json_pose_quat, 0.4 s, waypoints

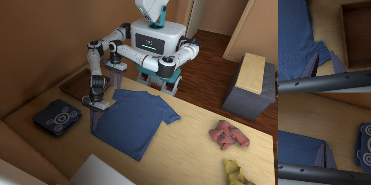R 683 -21 21, 43 6 -90, 14 -99 0, 4. L 403 -91 67, 20 1 -98, 4 -100 0, 40. Base. Camera 894 400 690, -60 -38 -71, -53 84 0
{"right": {"position": [0.683, -0.021, 0.021], "rotation": [0.013, -0.972, -0.068, -0.224], "gripper": 0.004}, "left": {"position": [0.403, -0.091, 0.067], "rotation": [0.002, -0.995, -0.021, -0.102], "gripper": 0.040}, "base": [0.000, 0.000, 0.000]}

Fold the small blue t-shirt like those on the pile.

{"right": {"gripper": 0.002}, "left": {"position": [0.403, -0.094, 0.057], "rotation": [0.001, -0.995, -0.021, -0.102]}}
